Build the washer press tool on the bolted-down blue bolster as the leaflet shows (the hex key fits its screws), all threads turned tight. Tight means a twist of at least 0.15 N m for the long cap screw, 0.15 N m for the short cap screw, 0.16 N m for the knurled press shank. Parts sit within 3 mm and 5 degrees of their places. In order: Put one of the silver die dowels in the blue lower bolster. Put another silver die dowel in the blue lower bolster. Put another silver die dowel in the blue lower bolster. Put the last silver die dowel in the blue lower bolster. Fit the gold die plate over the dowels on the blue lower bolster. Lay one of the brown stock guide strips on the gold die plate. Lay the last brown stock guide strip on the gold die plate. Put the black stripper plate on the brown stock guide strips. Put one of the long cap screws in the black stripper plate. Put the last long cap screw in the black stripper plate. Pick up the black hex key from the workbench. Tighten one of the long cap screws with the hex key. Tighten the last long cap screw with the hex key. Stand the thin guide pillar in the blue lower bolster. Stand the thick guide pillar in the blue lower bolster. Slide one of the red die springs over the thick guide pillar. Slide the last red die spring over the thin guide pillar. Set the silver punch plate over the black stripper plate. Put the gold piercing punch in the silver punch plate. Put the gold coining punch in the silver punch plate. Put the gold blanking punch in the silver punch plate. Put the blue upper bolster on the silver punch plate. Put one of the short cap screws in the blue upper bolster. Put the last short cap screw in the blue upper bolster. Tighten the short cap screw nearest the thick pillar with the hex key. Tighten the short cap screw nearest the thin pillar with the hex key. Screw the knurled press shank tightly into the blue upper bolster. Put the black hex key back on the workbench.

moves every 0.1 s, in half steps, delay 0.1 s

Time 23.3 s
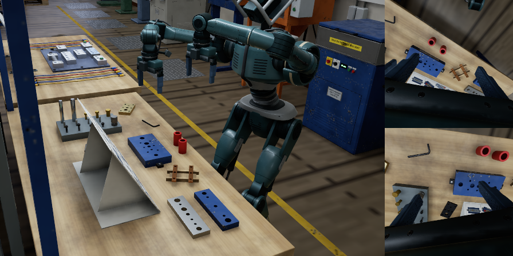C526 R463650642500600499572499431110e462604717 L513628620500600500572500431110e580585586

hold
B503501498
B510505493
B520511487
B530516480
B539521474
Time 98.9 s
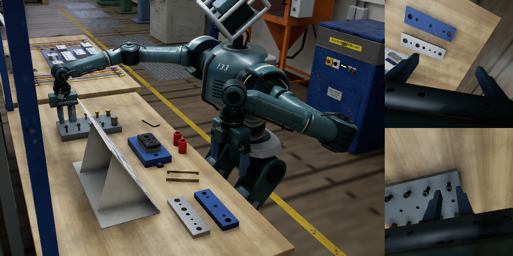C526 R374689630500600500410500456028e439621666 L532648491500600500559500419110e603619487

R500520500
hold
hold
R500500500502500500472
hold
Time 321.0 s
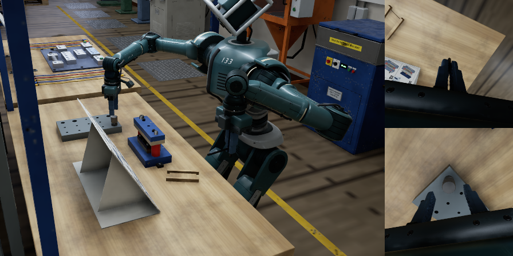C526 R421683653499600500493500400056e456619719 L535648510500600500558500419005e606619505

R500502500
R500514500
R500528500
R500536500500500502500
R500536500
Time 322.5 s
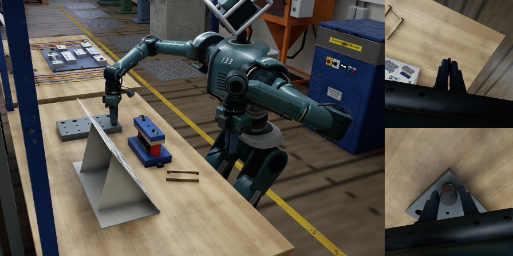C526 R421694653498600500493500400030e456623718 L535648510500600500558500419005e606619505

hold
hold
hold
R500478500
R501452494500498500500
R508428469500486500500
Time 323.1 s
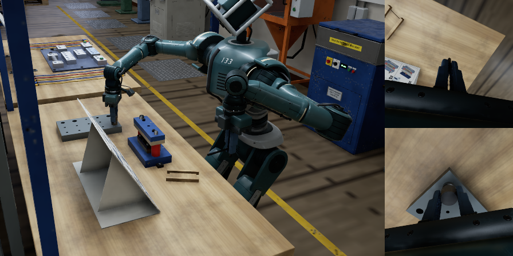C526 R421689652498600500493500400029e456621719 L535648510500600500558500419005e606619505

R520418438500472498500
R530428411502460498500
R538442394502452500500e462478422
R551452392500448500500e468476417 Le498502502
R560452397500446498500e474476420
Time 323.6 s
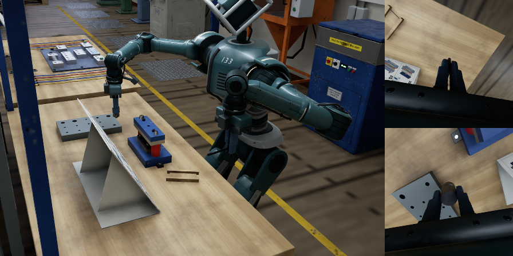C526 R430672630499600500529501404029e449616703 L535648510500600500558500419005e606619505

R574454409500444498500e480480421
R585452418500444498500e487476432
R598454432500446498500
R604460443500448498500
R597480454500454500500
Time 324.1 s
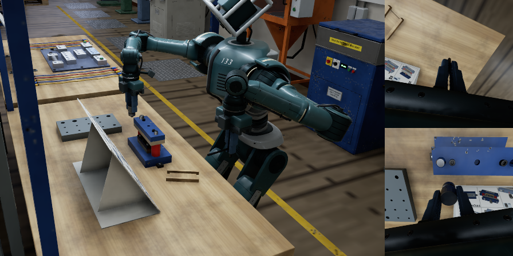C526 R453660609500600501572500430029e445610684 L536648510500600500558500419005e606620505

R581502464500462500500
R549524478498476498500
R521536491498490498500
R506528499
R502510500500500500500
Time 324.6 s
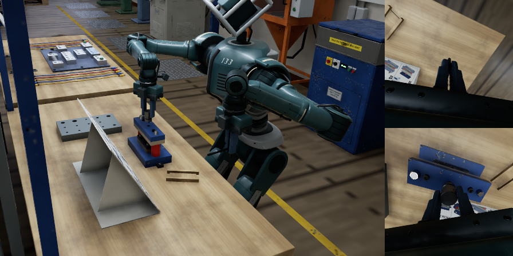C526 R465665604501600500584500445029e445612677 L535648510500600500558500419005e606620505

hold
hold
R500502500
R500506500
R500514500
R500520500
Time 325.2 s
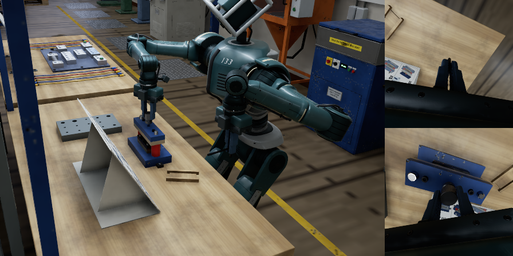C526 R465667604500600500584500445029e445613677 L536648510500600500558500419005e606620505

hold
R500504500
hold
hold
R500498500
R500494500
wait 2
